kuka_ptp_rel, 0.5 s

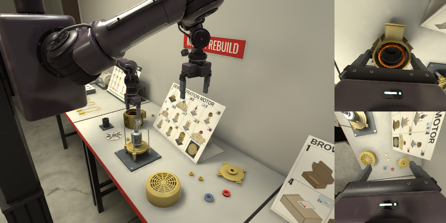R joints 129 42 -127 99 -77 26 61, 504 -249 355, 0 0 -100, 98 -18 0, 110. L joints 88 33 -122 78 -57 5 133, 528 226 82, 0 0 -100, -6 -100 0, 109. Torso joints 860. Base. Camera -110 -711 635, 64 64 -43, 71 -70 2

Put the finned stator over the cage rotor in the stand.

R: PTP_REL {A1 4.30, A2 -1.51, A3 -7.54, A4 -8.37, A5 0.53, A6 5.00, A7 -9.49}
L: PTP_REL {A1 8.77, A2 2.89, A3 1.20, A4 10.49, A5 -6.29, A6 1.10, A7 0.38}
L: GRIP(98.6)
SET_torso({t1 2.1})
